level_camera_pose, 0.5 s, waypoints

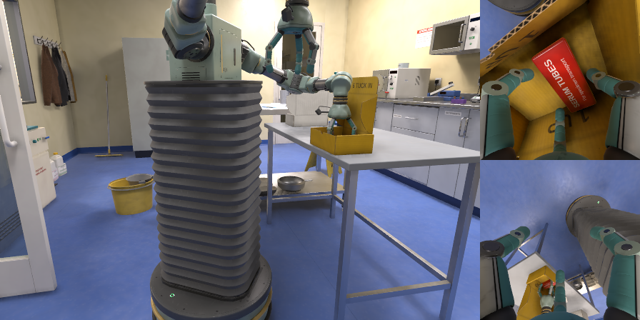R 143 -44 821, -3 100 1, -58 -3 81, 105, tips 0 -60 147, 52 30 147, -52 30 147. L 430 231 1268, 0 100 0, -17 0 99, 93, tips 0 55 147, 46 -27 147, -47 -27 146. Base. Camera 1071, 0 25 97, 100 1 0
R536489455497600501442497581105t500500500i500500500m500500500 L608558567500600500483500599093t500500500i500500500m500500500 B500500500

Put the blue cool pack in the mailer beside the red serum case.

L600533566500600500483500599093t500501500m500500501
